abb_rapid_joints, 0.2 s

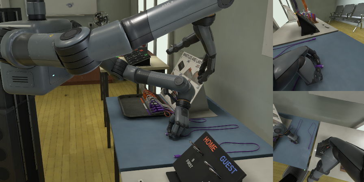R joints 80 49 -44 57 -88 107 -152, 589 -138 385, -62 24 -75, 78 15 -61, 96, tips 17 -13 122, 29 106 123, 6 107 125, -18 107 121. L joints 33 38 -34 77 89 -80 -36, 527 156 0, -45 -11 -89, -38 92 8, 1, tips 17 -33 108, 25 -56 109, 6 -44 75, -13 -40 67. Torso joints 657. Base. Camera 597 -975 558, -18 94 -30, 98 18 -1
T_ROB_R: MoveAbsJ [79.6,49.0,-43.8,57.0,-88.2,107.0,-151.8], vmax, fine, tool0;
T_ROB_R: g_MoveTo 96.0;
T_ROB_R: Set_thumb [16.8,-12.7,121.9];
T_ROB_R: Set_index [29.1,106.0,123.5];
T_ROB_R: Set_middle [5.6,106.9,124.6];
T_ROB_R: Set_ring [-18.0,106.8,121.1];
T_ROB_L: MoveAbsJ [33.1,37.5,-33.6,77.2,88.8,-79.7,-35.5], vmax, fine, tool0;
T_ROB_L: g_MoveTo 0.6;
T_ROB_L: Set_thumb [17.0,-32.6,107.6];
T_ROB_L: Set_index [24.7,-55.7,109.0];
T_ROB_L: Set_middle [5.6,-43.7,74.9];
T_ROB_L: Set_ring [-13.1,-40.3,66.5];
Set_torso [656.6];
Set_base [0.0,0.0,0.0];

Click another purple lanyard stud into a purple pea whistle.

T_ROB_R: MoveAbsJ [79.6,49.1,-43.7,57.1,-88.2,107.1,-151.8], vmax, fine, tool0;
T_ROB_R: Set_thumb [16.8,-12.6,122.0];
T_ROB_R: Set_index [29.1,105.9,123.5];
T_ROB_L: MoveAbsJ [33.3,38.2,-33.1,78.5,89.2,-80.5,-34.5], vmax, fine, tool0;
T_ROB_L: g_MoveTo 0.1;
T_ROB_L: Set_thumb [18.0,-37.9,105.8];
T_ROB_L: Set_index [24.7,-51.5,107.3];
T_ROB_L: Set_middle [5.6,-43.7,72.0];
T_ROB_L: Set_ring [-13.1,-40.3,63.6];
